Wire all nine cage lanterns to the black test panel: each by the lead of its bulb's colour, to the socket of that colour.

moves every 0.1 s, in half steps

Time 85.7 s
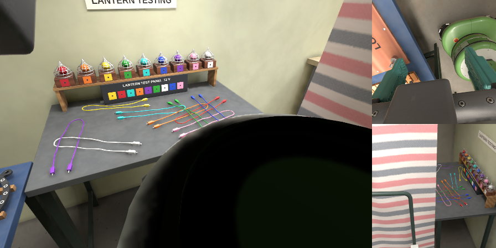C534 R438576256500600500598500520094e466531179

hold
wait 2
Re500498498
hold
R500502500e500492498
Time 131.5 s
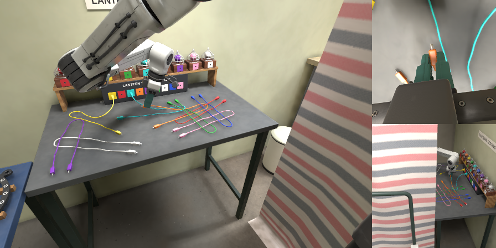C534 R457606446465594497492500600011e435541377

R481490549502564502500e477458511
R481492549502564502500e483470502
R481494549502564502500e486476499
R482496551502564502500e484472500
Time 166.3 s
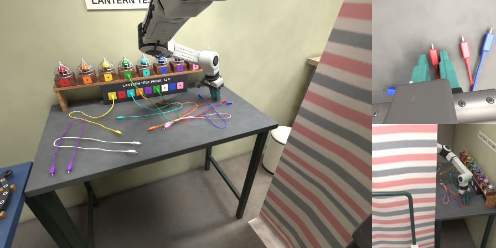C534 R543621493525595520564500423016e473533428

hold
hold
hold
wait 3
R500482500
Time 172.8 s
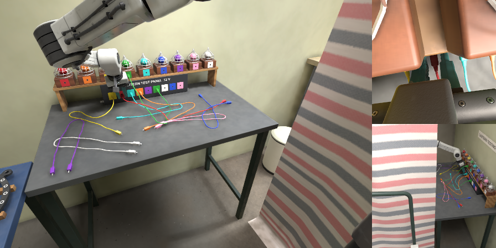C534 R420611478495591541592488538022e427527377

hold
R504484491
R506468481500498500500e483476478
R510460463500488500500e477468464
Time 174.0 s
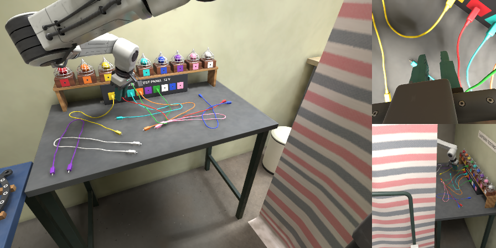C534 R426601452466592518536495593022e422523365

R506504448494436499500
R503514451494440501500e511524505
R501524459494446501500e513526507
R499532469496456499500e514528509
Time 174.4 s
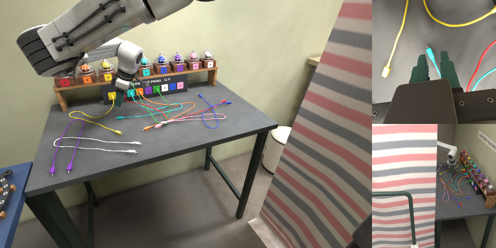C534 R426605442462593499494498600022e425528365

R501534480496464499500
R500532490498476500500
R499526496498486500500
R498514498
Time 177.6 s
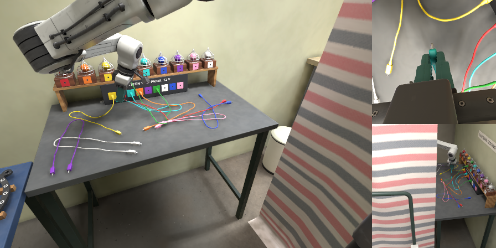C534 R429598445465594505512499599011e424527365

R523424532499562504500e474436504
R530434540499562504500e481446510
R536442547502562502500e488454516
R543454555502562500500e493462523
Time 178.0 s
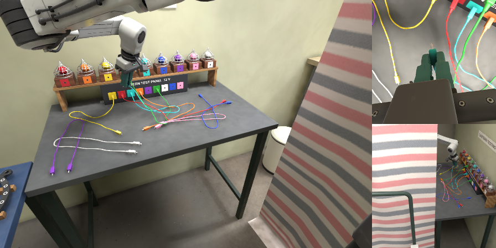C534 R436584454469593520555500583011e420514368

R549468563502562500500e498470534
R554478570502560502500
R557484575502558502500
R554498578502552500500
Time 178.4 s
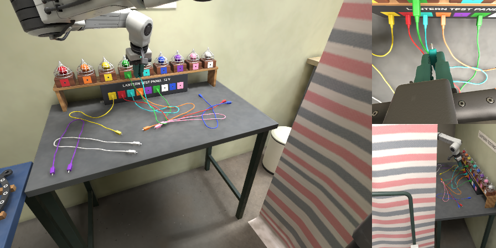C534 R447580469480592532585501552011e421510377

R545508580504542501500
R533520573502524500500e524512559
R521526560e524512555
R511526543e520512539
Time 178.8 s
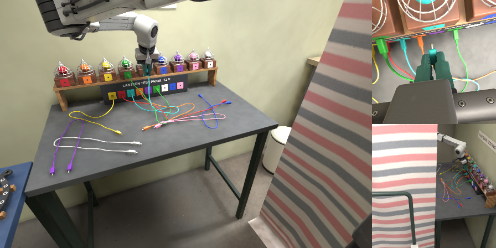C534 R454584484485592536592500538011e425512390

R504518528
R501508513
hold
hold
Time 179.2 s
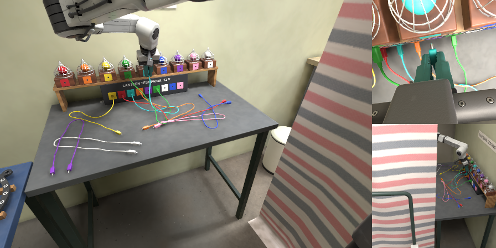C534 R454586486485592536592500539011e427513393

hold
hold
R499500506
R495498511
R495498511
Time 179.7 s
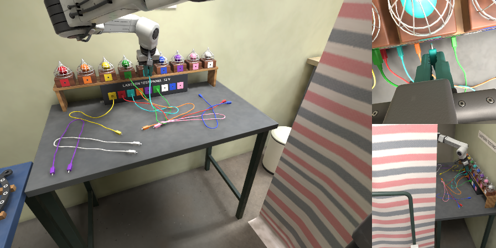C534 R454586488485592536592500539011e428513394

R496498509
R498500510
R495500511
R495500513
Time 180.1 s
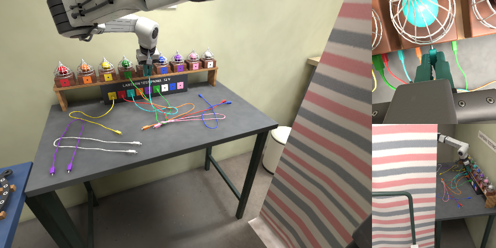C534 R453586489485592536592500539011e428514395

R494498517
R492498519
R492498519
hold
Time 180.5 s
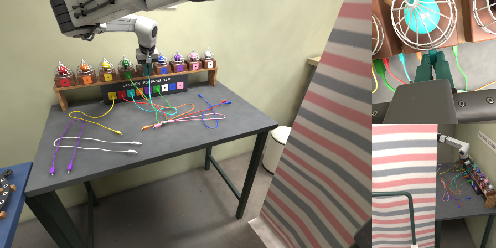C534 R452586491485593534592501539011e429513397

R492500519
R492500519508500502500
hold
R492500517
R496500509
R499500504508500502511
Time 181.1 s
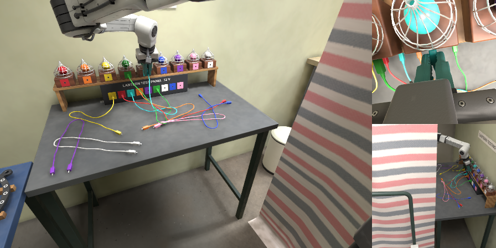C534 R452586491485593534592500539011e429514396

R500500502
hold
hold
hold
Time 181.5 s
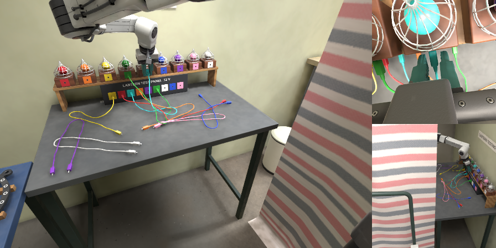C534 R452586491485592536592500539022e429514396

hold
hold
hold
R500498498
hold
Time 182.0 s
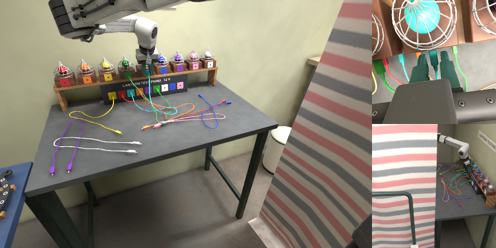C534 R452586491485592536592500539022e429514395

hold
hold
R504484493e494482499
R505468479500502500500e487476487
R506460456500510500500e475474464
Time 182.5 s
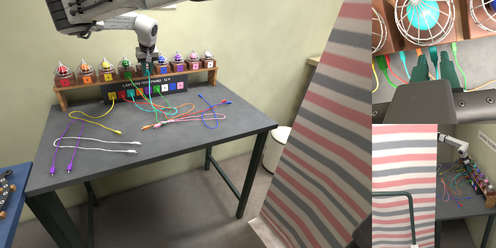C534 R453583489485592536592500538022e427511394

R508462436500520500500
R509470424500538500500
R509482418498552500500
R505494417498560500500
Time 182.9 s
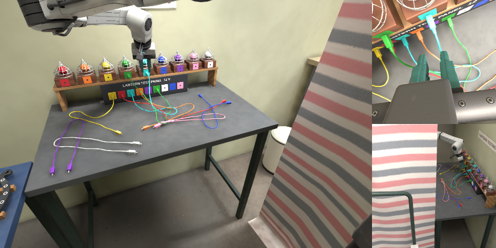C534 R454577474495592539599500514022e420507378

R501502422500562500500e480488415
R494508429500562500500
R488510434498562500500
R486514437498564500500
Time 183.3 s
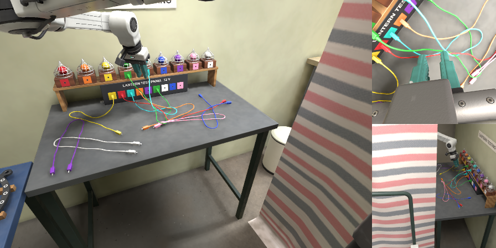C534 R453578458512592537595500468022e417506361

R483516439500564500500
R481520440500564500500
R478522442500564500500
R478522444500564500500e504514472
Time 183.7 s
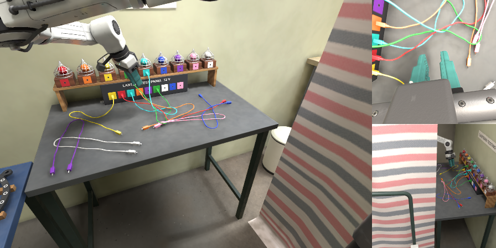C534 R449582445528592527570500429022e418510350

R476524445500564502500e502506482
R473526447500564502500
R471528446500564502500
R472532444500564502500
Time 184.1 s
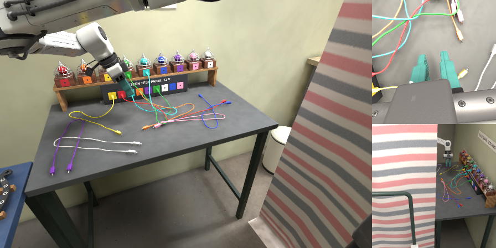C534 R444587433536592512530500405022e418512347

R472534444500562500500e502506502
R471540446500562500500e500504508
R471546448500562502500e501508513
R472552453500558502500e503514513
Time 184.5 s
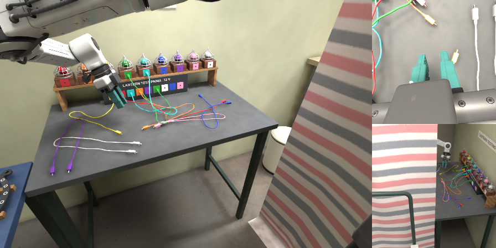C534 R437596422537593494485500401022e419514347

R473554455500552502500e503512513
R479552465500544500500e503512513
R483548474500534500500
R489538483500522502500
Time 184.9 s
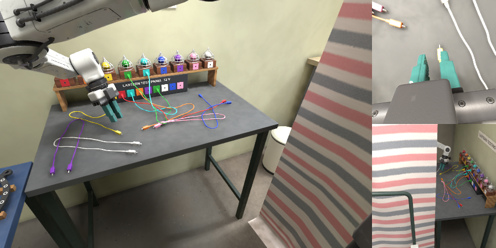C534 R433607414534593483454500411022e420517350

R492528488500514502500
R495514493
R498504498
hold
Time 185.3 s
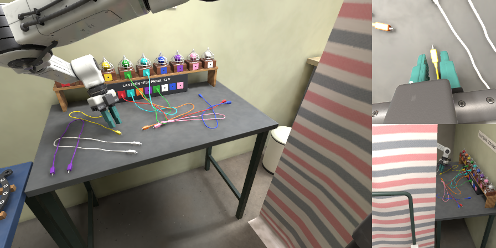C534 R431611412532593480448500414022e420519351

hold
hold
R500512502
R499524504
R499532504
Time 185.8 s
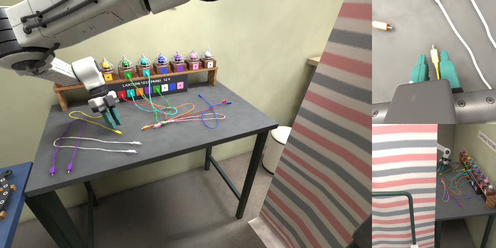C534 R431614413532593480448500415022e421521352

R497534503
R500530502
R500520500
hold
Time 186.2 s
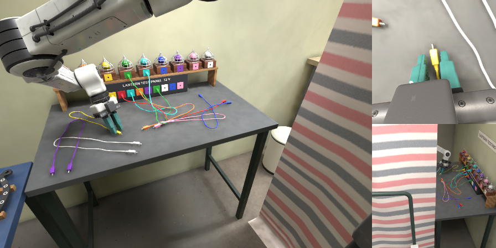C534 R431620413532593480448500414022e422525354

R500502500
R500500500500500500478
hold
hold
R500498500
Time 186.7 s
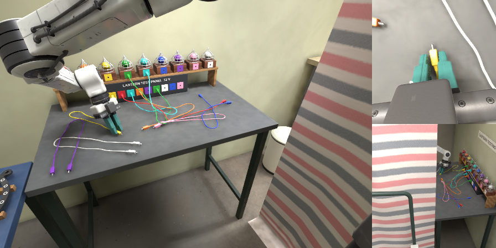C534 R431620413532593480448500414012e423525354

hold
hold
hold
hold
R500484500
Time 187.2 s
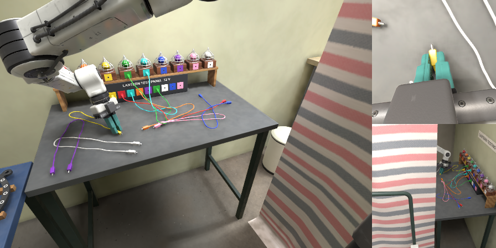C534 R431620413532593480448500414011e422525354

R500466502500498500500e491478494
R501452504500484500500e489472483
R500444508500466500500e490474471
R499440512500452498500e494478464
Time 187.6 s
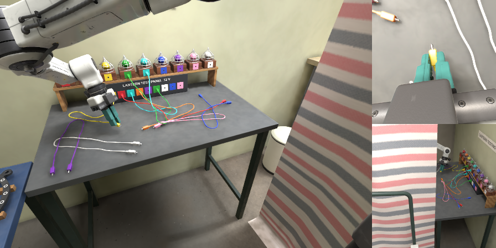C534 R431609415534593486463500407011e421520350

R497440520500444498500e497480460
R497444524500438498500e498484463
R496448526500436498500e500488465
R493452529500436498500e501488469
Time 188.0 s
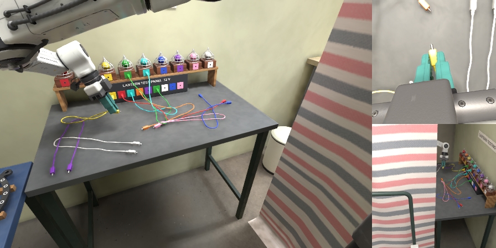C534 R430598420538592503508500400011e420516342

R492458535500438498500e501492476
R489464539500438498500e500492482
R489468540500436500500e499490485
R486472542500436500500e498488489
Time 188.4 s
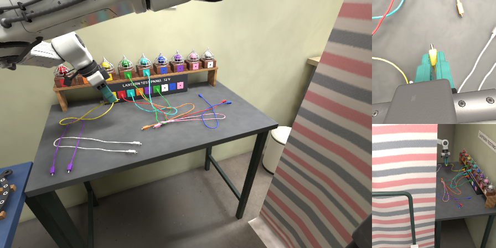C534 R428590428533592520553500415011e420514338

R484476544502436498500e499492496
R483482545502436498500e498490502
R483486545500438500500
R483488547500438500500
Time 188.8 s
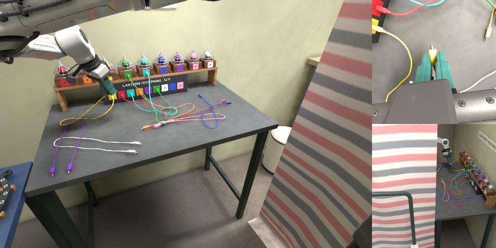C534 R424587438521592534585500448011e419511338

R481490549502436500500
R480490551502436500500e490480533
R478490550500436498500e489472540
R478492552500436498500
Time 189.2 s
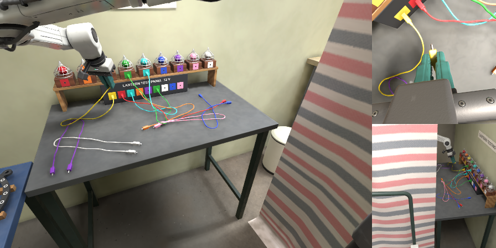C534 R419585449503592540600500492011e417507345

R475492554502436500500
R477496554502442500500
R476498552500450500500
R478502552500462500500
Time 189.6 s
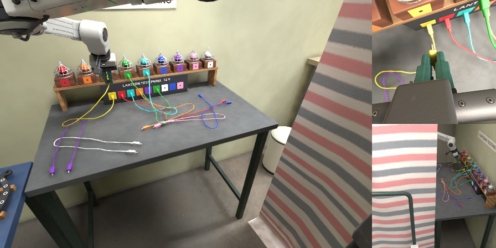C534 R414584461487591539595500531011e417505357

R481504549500476500500
R485506540500488500500e505500542
R489504528
R494502515
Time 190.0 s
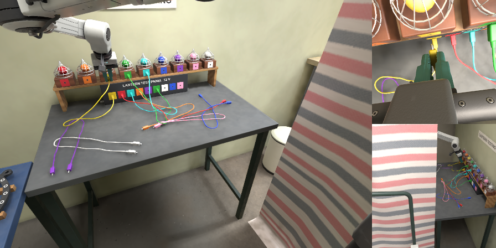C534 R411585468484591537592500539011e418506367

hold
hold
hold
R497500505
R493500511
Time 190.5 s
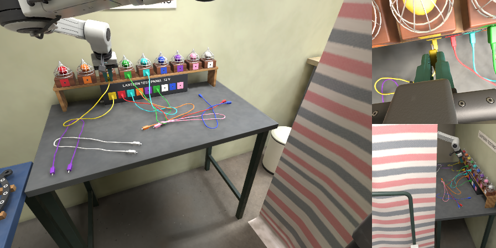C534 R411586469484591538592500539011e418506368

R495498513
R497498512
R496500509
R496500509
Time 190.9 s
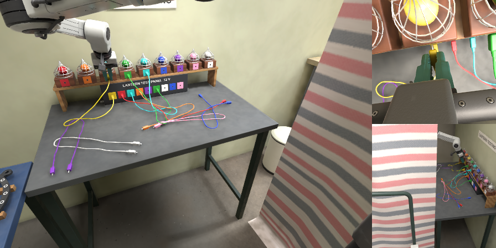C534 R410586471484591538592500539011e418507370

R495498513
R494498517502500502500
R491496521
R491496521
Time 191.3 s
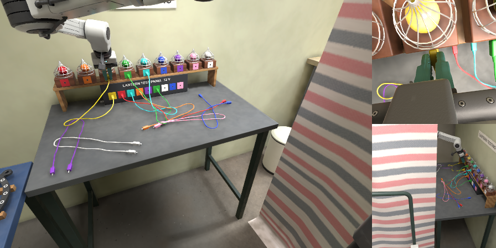C534 R409586473484592536592500539011e419507373

R492498517
hold
R492498517
hold
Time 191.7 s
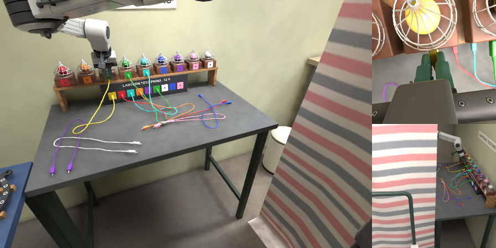C534 R409586473485592535592500539011e419507374

hold
hold
hold
hold
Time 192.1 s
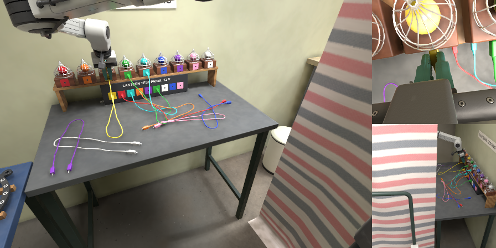C534 R409586473485592535592500539011e419507374

hold
hold
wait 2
R496498509
R500498502507500504511
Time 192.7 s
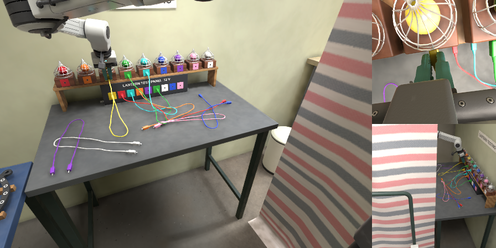C534 R409586473485592535592500539011e419507373

R500498500
R502498500504500501500
hold
R500498500
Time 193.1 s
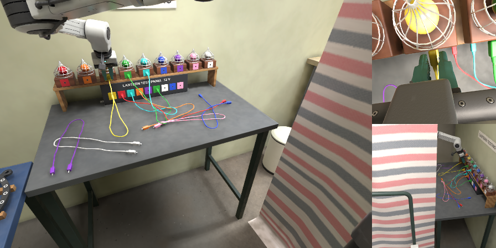C534 R409586473484591537592500539022e419508372

hold
hold
hold
R506484491
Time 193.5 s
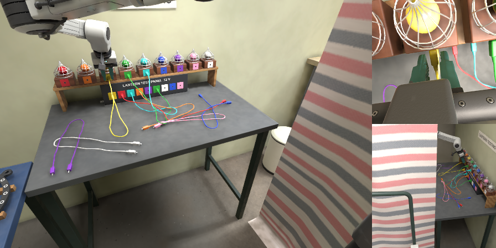C534 R409585473484591538592500539022e419508372

R513468480e491472477
R523458460500492500500e488466464
R536462441498480500500e490488444
R546472426498464500500
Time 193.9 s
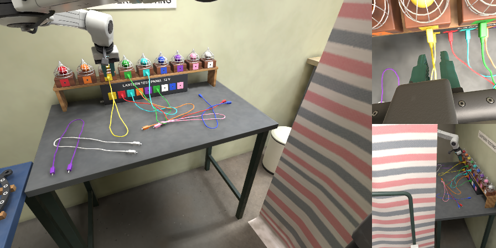C534 R415577463480591536588500548022e417503364

R551484419500450500500
R553498422500442500500
R555510429498438498500
R556518435498436498500e505526505
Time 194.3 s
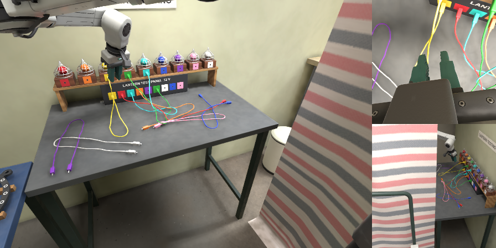C534 R427578447468592525560499580022e417505357

R557524441498436498500e508532518
R557530447498436500500
R559534450498436500500e513542534
R560536452498438498500e515542534
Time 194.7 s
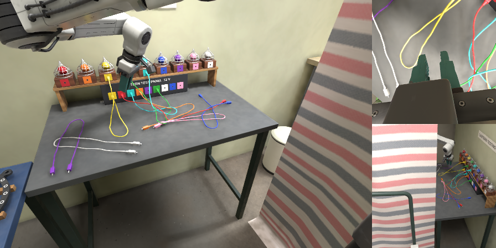C534 R439584436461592507517500599022e419513362

R557540456498438498500
R559550458498438498500
R556556460500438498500e529566519
R552562463500442500500e529560515
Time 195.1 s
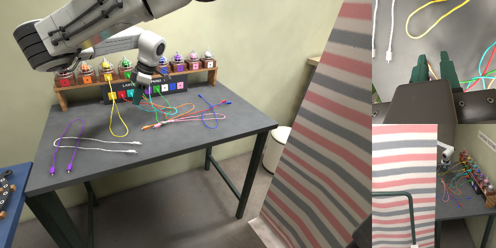C534 R451595427463592490472500596022e424526366

R544564469500448500500e532562505
R536562475500458498500
R527556482500468498500
R517546488500480500500
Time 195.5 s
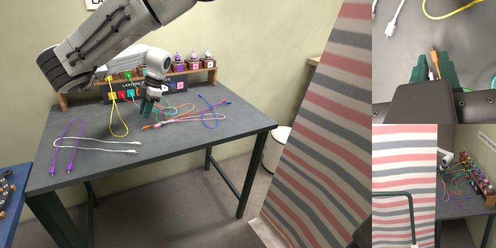C534 R458608422468593480446500584022e430538366

R512534492500488500500
R505516497
hold
hold
hold
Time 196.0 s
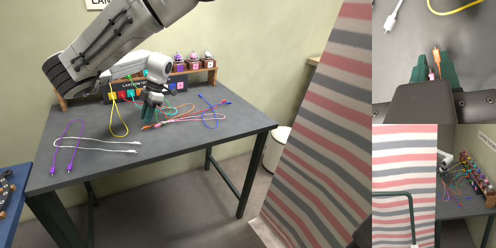C534 R459611421469593479443500582022e433542365

R502512502502500498500
R503524505503500495500
R503532505504498493500e504508491
R501532504506498493500
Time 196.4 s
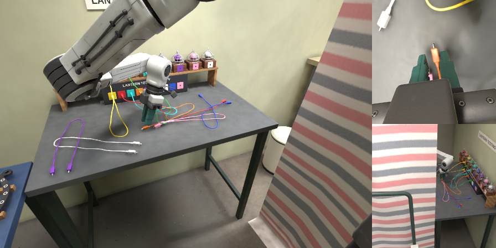C534 R459616422472594480442500582022e433543364

R502526502
R502518500
R500510500
hold
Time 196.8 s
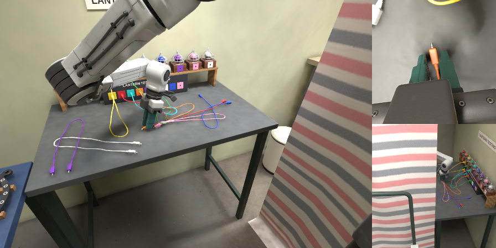C534 R460620422474595482442500582022e435545363

hold
R500498500500500500478
hold
hold
hold
